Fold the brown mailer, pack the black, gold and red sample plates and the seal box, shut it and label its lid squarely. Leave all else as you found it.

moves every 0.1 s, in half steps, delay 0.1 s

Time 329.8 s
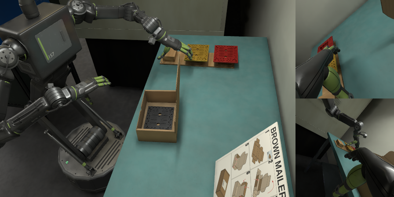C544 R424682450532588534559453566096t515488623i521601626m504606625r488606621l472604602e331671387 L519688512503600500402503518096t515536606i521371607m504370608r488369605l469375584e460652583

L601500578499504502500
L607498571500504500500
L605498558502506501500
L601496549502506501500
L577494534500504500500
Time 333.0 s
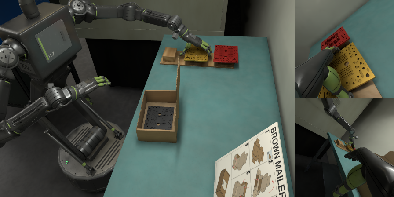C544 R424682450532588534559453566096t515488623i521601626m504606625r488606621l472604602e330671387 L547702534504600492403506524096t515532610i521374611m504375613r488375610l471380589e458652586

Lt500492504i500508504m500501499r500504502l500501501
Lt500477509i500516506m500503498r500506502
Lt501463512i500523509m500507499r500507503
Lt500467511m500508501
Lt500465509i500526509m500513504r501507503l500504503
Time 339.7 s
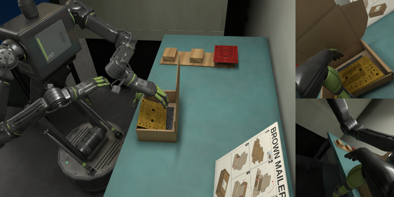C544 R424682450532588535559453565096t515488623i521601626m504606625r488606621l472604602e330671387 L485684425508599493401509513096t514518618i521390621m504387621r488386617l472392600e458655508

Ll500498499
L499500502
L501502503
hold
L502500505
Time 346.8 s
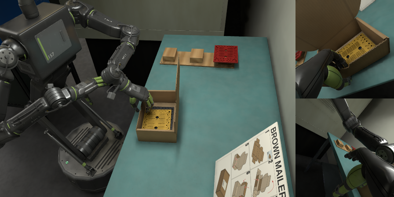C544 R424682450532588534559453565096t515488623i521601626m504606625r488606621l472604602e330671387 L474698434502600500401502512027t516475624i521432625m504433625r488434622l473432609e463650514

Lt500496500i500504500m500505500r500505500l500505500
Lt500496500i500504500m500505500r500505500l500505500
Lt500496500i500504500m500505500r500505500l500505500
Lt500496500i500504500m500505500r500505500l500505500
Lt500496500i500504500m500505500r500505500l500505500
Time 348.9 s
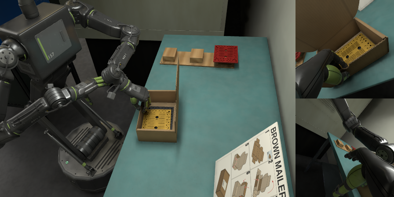C544 R424682450532588534559453565096t515488623i521601626m504606625r488606621l472604602e330671387 L474698434499600500401499514000t515460624i521448625m501449625r488449621l472449609e463649514

L513466501503500520500
L516466500501500519500
L518468501501498519500m504514492l501502499
L518470501503498520500
L518470501503498520500
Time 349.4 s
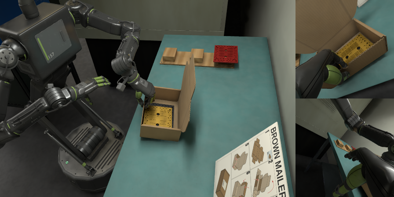C544 R424682450532588534559453565096t515488623i521601626m504606625r488606621l472604602e330671387 L478690434480598502403480513000t515460624i521448625m502449625r488449621l472450609e464645514

L521472500503500520500
L518474501504500518500
L511482501
L504492502501498503500
hold
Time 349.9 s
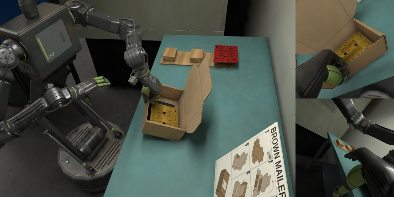C544 R424682450532588534559453565096t515488623i521601626m504606625r488606621l472604602e330671387 L482684433465594504407465513000t516460623i521448625m503449625r488449621l472450609e464641510

L498496504
L496498503501500498500
L488508505500500488500t505461476i498523488l502502499
L480518507497498480500
L477524508496498477500
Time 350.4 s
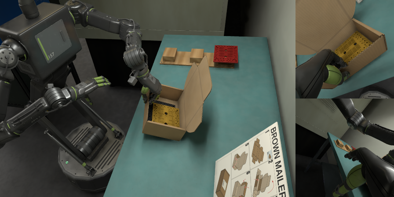C544 R424682450532588535559453565096t515488623i521601626m504606625r488606621l472604602e330671387 L481685433468595504406467513000t516460623i521448625m503449625r488449621l472450609e464642511

L478524506497500476500
L478526506499500477500
L479526505499498477500e496512503
L481526505498498478500e496512503
L484522505498500483500e496512500
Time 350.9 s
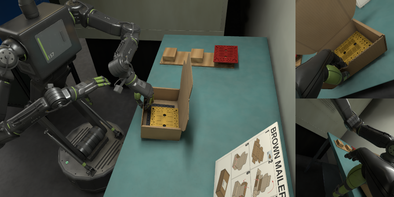C544 R424682450532588535559453565096t515488623i521601626m504606625r488606621l472604602e330671387 L476693434490599501401490513000t516460623i520448625m503449625r488449621l473450609e464647514

L488516505499500486500e495512497
L491510504500498488500t504461476r500504499l500501500e495510497
L495504504498498495500e498504499
hold
Li499523487r501505498l501502499
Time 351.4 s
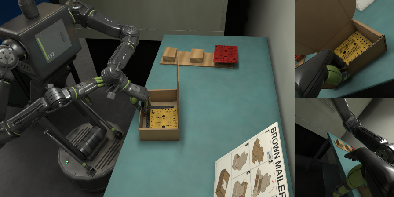C544 R424682450532588535559453565096t515488623i521601626m504606625r488606621l472604602e330671387 L474698434502600500401502513000t515460623i520448625m503449625r487449622l472450609e463650514

hold
L499498502500500500500t503469484i499517491m502511494r501504498l501501500
Lt501489496i500506498m501504498r500501500
Lt500501500i499499500m499499500r500499500l500499500
Lt499503500i499497500m498497500r500496500l499498500
Lt499504500i500495500m499495500r500495500l499496500
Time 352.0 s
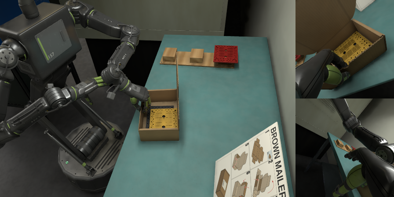C544 R424682450532588534559453566096t515488623i521601626m504606625r488606621l472604602e330671387 L474698434502600500401502513000t516461624i521447625m504448626r487449622l473451609e463650514

Lt499516500i500484500m499483500r500480500l499479501
Lt500519500i500480500m500482499r500483500l500475501
Lt500514500m500485499r501488499
Lm501492500r500492500l501491499
Lr500494500l500496499
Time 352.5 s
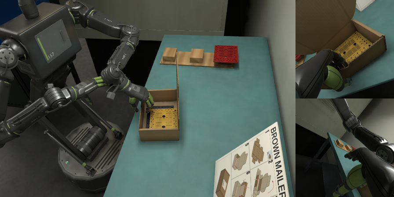C544 R424682450532588534559453565096t515488623i521601626m504606625r488606621l472604602e330671387 L474698434502600500401502513037t515480624i521427625m503429625r487430622l472426610e463650514

hold
Ll500499500
hold
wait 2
L500466504t500512500i500488500m500487500r500488500l500489500
L500432509t500524500i500476500m500477500r501482500l500478496
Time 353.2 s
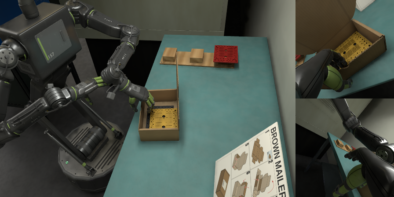C544 R424682450532588534559453565096t515488623i521601626m504606625r488606621l472604602e330671387 L474697434502600500401502513042t515482624i521424625m504425625r487424622l472422609e463650514

L500414525t500531498i500468497m500467498r500469498l500477492
L497416546501498498500t500531492i500468489m500467490r500463489l499473484e523458529
L501440581500494496500t501529486i500471482m500468483r500468485l497473478
L504468609499490493500t500522485e532478584
L505486624500490491500t499513489i500489491r500491493e533454598
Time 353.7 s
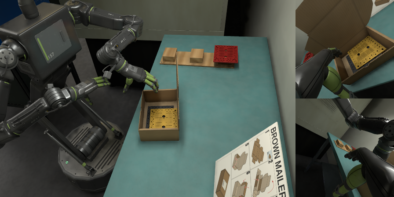C544 R424682450532588535559453565096t515488623i521601626m504606625r488606621l472604602e330671387 L474679447505600499401505510096t516527615i521377612m504376613r488376610l470380590e468641521

L506488629500490491500t500505494r500495496e526430601
L505490631500488491500m500499499e517428605
L504492621500488491500t500501499e507454600
L501496576e500482562
L501498528
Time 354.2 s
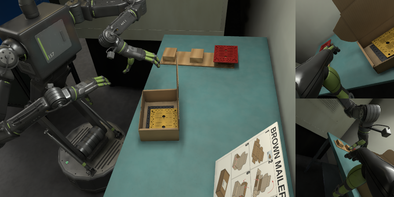C544 R424682450532588534559453565096t515488623i521601626m504606625r488606621l472604602e330671387 L476676480514599499401514500096t515536606i521371607m504370608r488369605l470376585e474627548

hold
hold
L497500501
hold
hold
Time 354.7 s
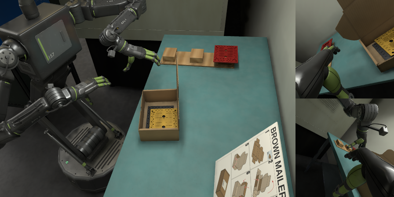C544 R424682450532588534559453565096t515488623i521601626m504606625r488606621l472604602e331672387 L476676480514599500401514500096t515536606i521371607m504370608r488369605l470376585e474627551

L498500504
hold
hold
hold
R499494502e499492502 L497492501e501496498
R499480502e499478502 L497480501e501482498
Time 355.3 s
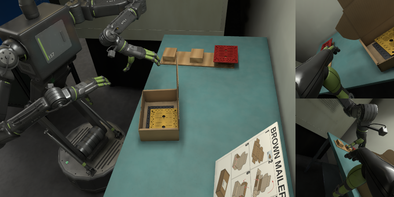C544 R424682450532588534559453565096t515488623i521601626m504606625r488606621l472604602e331672387 L476677481514599500401514500096t515536606i521371607m504370608r488369605l470376585e474627551

R499464502e500464500 L499464502e500466500
R499458502e500460500 L499458502e500460500
R499460502e500462500 L499460502e500462500
R497474501e500474500 L499474502e500474500
hold
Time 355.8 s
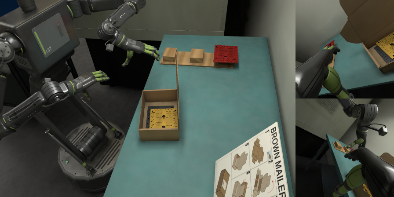C544 R424674450532588534559453565096t515488623i521601626m504606625r488606621l472604602e331663387 L476668481514599500401514500096t515536606i521371607m504370608r488369605l470376585e474619551

hold
R498496504
hold
hold
B500502497
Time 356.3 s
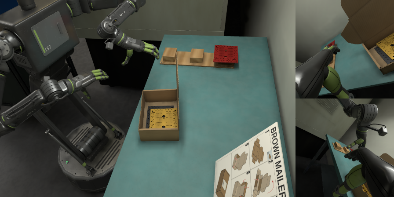C544 R424673450532588534559453565096t515488623i521601626m504606625r488606621l472604602e330662387 L476667481514599500401514500096t515536606i521371607m504370608r488369605l470376585e474617551

B499510487
B497522472
B496534456
B495544443
L501498510 B495551435
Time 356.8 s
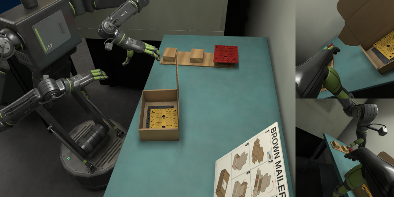C544 R423673452535588532564452560096t515488623i521601626m504606625r488606621l472604602e325662397 L477667478514599499401514508096t515536606i521371607m504370608r488369605l470376585e481617551

B495552433
B495550436
B496545442
B497536453
B497524468
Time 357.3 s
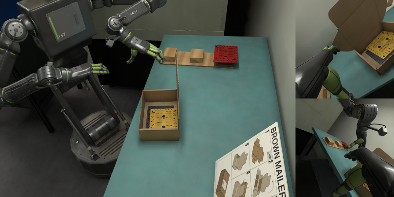C544 R422672463541588522577453544096t515488623i521601626m504606625r488606621l472604602e313662432 L481667476513599495406514531096t515536606i521371607m504370608r488369605l470376585e501617543

B498511485
hold
hold
hold
hold
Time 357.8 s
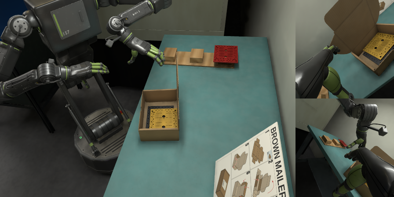C544 R422673465543588520579453539096t515488623i521601626m504606625r488606621l472604602e311661441 L481667474513599495408514537096t515536606i521371607m504370608r488369605l470376585e505617540

hold
hold
hold
hold
L539506537496494503500
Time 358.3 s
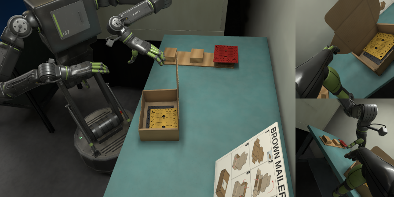C544 R422672465543588520579453539096t515488623i521601626m504606625r488606621l472604602e312662441 L482667474513599495408514537096t515536606i521371607m504370608r488369605l470376585e506617541

L581514572492488507500
L603516582491488509500e518504642
L608518573493490505500e505502635
L609518563496492503500e494502618
L613518556499494502500e488498605
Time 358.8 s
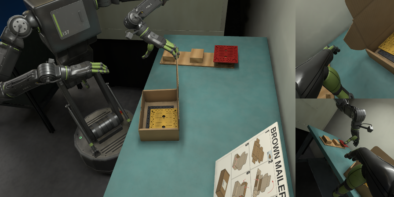C544 R422672465543588520579453539096t515488623i521601626m504606625r488606621l472604602e311661441 L501671489508599490405511529096t515536606i521371607m504370608r488369605l470376585e509619569

L612518550497494501500
L612518550
L613520551
L614520549497498496500
L614520547
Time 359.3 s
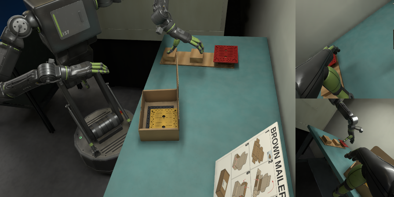C544 R422673465543588520579453539096t515488623i521601626m504606625r488606621l472604602e312662441 L533677503507599489404510525096t515536606i521371607m504370608r488369605l470376585e505619591

L613520544
L614522542500500500500
L616522541502498501500e507502483
L616520539505498503500e515498465
L614518533510500503500
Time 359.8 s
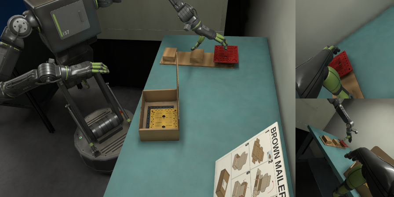C544 R422672465543588520579453539096t515488623i521601626m504606625r488606621l472604602e312661441 L565683516507599489403509524096t515536606i521371607m504370608r488369605l470376585e504620594

L600512526511500504500
L584510517512498507500
L575508514512498507500
L545504505
L513500498502500501500
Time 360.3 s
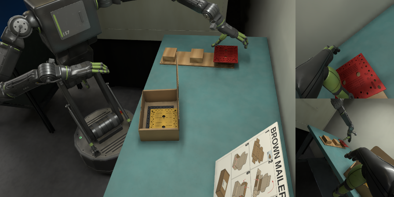C544 R422673465543588520579453539096t515488623i521601626m504606625r488606621l472604602e312662441 L591688524500600499403501524096t515536606i521371607m504370608r488369605l470376585e508622577

hold
hold
hold
hold
hold
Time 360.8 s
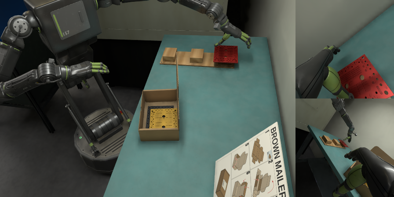C544 R422672465543588520579453539096t515488623i521601626m504606625r488606621l472604602e312662441 L593688524500600500403500524096t515536606i521371607m504370608r488369605l470376585e509623574

L494496494
L492494493
hold
L497496501
hold
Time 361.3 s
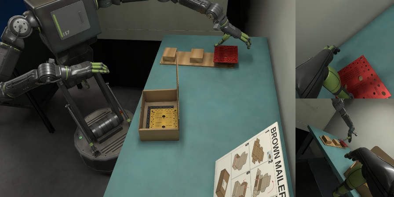C544 R422673465543588520579453539096t515488623i521601626m504606625r488606621l472604602e312662441 L593688523500600500403500524096t515536606i521371607m504370608r488369605l470376585e509623574

hold
L478512502496500498500
L461526504493500496500
L458532506490498497500
L463532505490498497500
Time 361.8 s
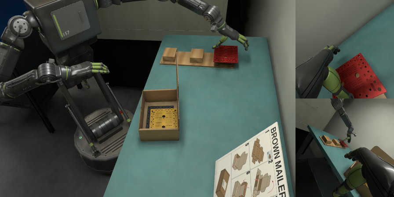C544 R422673465543588520579453539096t515488623i521601626m504606625r488606621l472604602e312662441 L589691523501600498403502524096t515536606i521371607m504370608r488369605l470376585e508623578

L476532503
L488530500
L496528498
L497526501
L497514501
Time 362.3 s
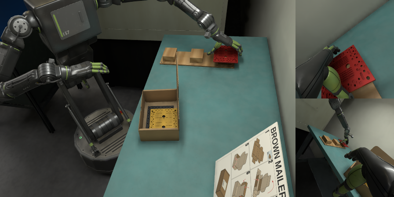C544 R422673465543588520579453539096t515488623i521601626m504606625r488606621l472604602e312662441 L585700524503600494403504523096t515536606i521371607m504370608r488369605l470376585e507626582

hold
hold
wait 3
L496496503
hold
hold
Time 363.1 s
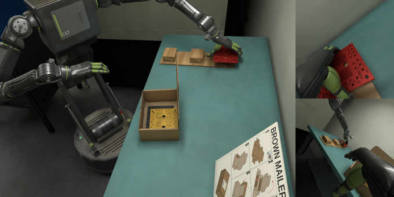C544 R422673465543588520579453539096t515488623i521601626m504606625r488606621l472604602e312662441 L585703524503600493403504523096t515537606i521371607m504370608r488369605l470376585e507627581

L497496501
hold
Lt500496504i500505505m500506505r500506505l502506506
Lt500488510i500511510m500512510r500512510l502511511
Li500511509m500512509r500512510l502512511
Lt500495505i500500499m500512509r500510507l500505505
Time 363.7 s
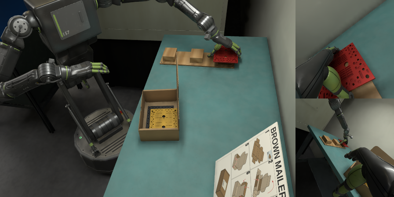C544 R422673465543588520579453539096t515488623i521601626m504606625r488606621l472604602e312662441 L585702524503600493403505523096t515531612i521375612m504378615r488376611l472386595e507627581

Lt500492504i500508504m500501499r500504502l499497497
Lt500477509i500515506m500503498r500506502l499495496
Lt501463512i500522509m500507499r500507503
Lt501467511m500508501l501500500
Lt500466509i500526509m500513504r501507503l501505504
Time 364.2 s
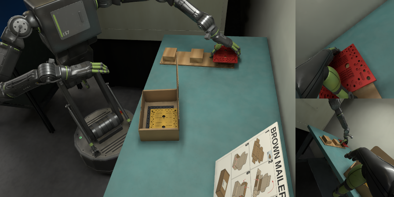C544 R422673465543588520579453539096t515488623i521601626m504606625r488606621l472604602e312662441 L585701524503600493403505523096t516521617i521380614m504382616r487380614l471384593e507627581

Lt500466508m500514505r501508503l500505504
Li499526509
Li499526509
L495506502
Lt499470507l500502501
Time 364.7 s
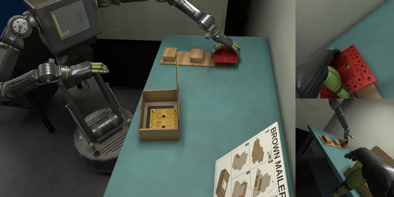C544 R422673465543588520579453539096t515488623i521601626m504606625r488606621l472604602e312662441 L585701524502600493403504523096t516517619i521381615m504384618r488381614l472389597e507626581

L496504500
L496502500
L496500500
L495498502
hold
Lt498471506i500526508m501512502l500501501
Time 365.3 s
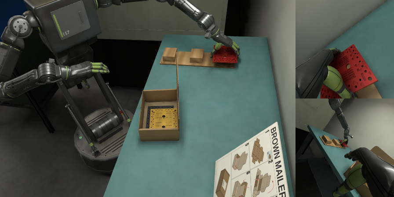C544 R422673465543588520579453539096t515488623i521601626m504606625r488606621l472604602e312662441 L585701524502600493403504523096t516517619i521382616m504385619r488383615l472390598e507626582

Lm501511502l500499500
hold
L497498501t498472506l500501501
L497494501l500501500
L497490501
L497486501t498474506i499524507
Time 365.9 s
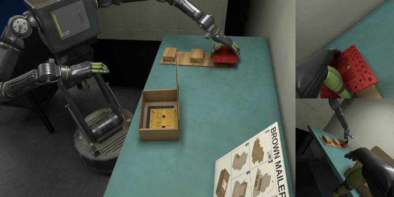C544 R422673465543588520579453539096t515488623i521601626m504606625r488606621l472604602e312662441 L585701524502600493403504523096t515518619i521383617m505386619r488383615l472390598e507626582

L498484499
L498482499t498475507i499522507m500508502l500501501
L497484501t499476506i499520506
L497486501t499477506m500507501r500503501l500502502
Lt500479506i499519506
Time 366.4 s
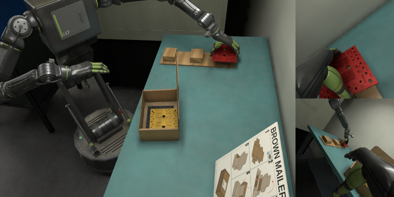C544 R422673465543588520579453539096t515488623i521601626m504606625r488606621l472604602e312662441 L585699524503600493403504523096t513520618i521385618m504387620r488384615l472390598e507625583

Lt500480506i499518506m500506501r500502501
Lt500481506l500502501
L497492501t500482506i499517505
L494476499499500497500t500483506i499516505m500505501
L489458499498500495500t500483505e498480517
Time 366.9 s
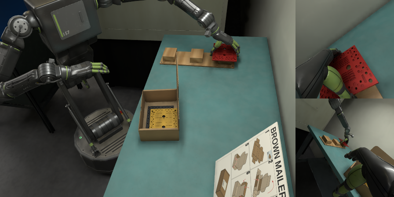C544 R422673465543588520579453539096t515488623i521601626m504606625r488606621l472604602e312662441 L585698524503600493403504523096t514521618i521385618m504388620r488385616l472392600e507625583

L480452498498500495500l500501501
L471454498498500495500t499484505i499514505
L450460491
L430464486500498500500
L415468485500496500500r500501500l500502501
